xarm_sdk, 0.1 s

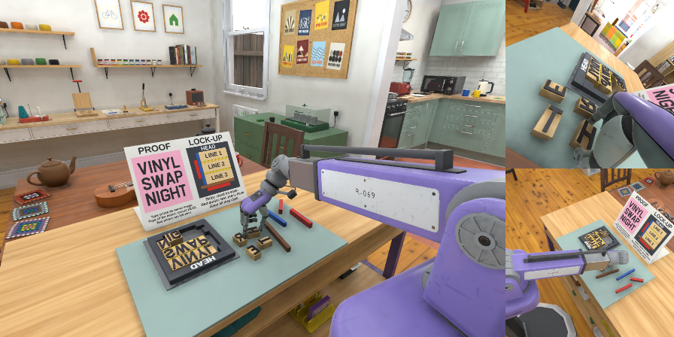R 615 73 33, 0 0 -100, 7 100 0, 20, tips 15 21 122, 15 77 123, 6 36 87, -9 32 78, -18 32 70. Base. Camera -33 394 550, 83 -41 -38, -43 -90 1
arm.set_servo_cartesian([615.3, 73.4, 32.6, -179.9, -0.1, 176.0])
arm.set_gripper_position(186)
arm.move_thumb(15.1, 21.2, 122.4)
arm.move_index(15.4, 77.2, 123.3)
arm.move_middle(6.1, 36.1, 86.9)
arm.move_ring(-8.6, 31.6, 78.1)
arm.move_little(-18.4, 32.2, 69.9)
base.move(0.0, 0.0, 0.0)

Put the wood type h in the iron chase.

arm.set_servo_cartesian([614.8, 73.4, 42.7, -180.0, -0.1, 176.0])
arm.set_gripper_position(32)
arm.move_thumb(15.1, 24.7, 121.0)
arm.move_index(15.4, 73.1, 122.8)
arm.move_middle(6.1, 34.6, 83.5)
arm.move_ring(-8.6, 30.6, 74.7)
arm.move_little(-16.4, 31.2, 65.9)
base.move(0.2, 0.0, 0.0)
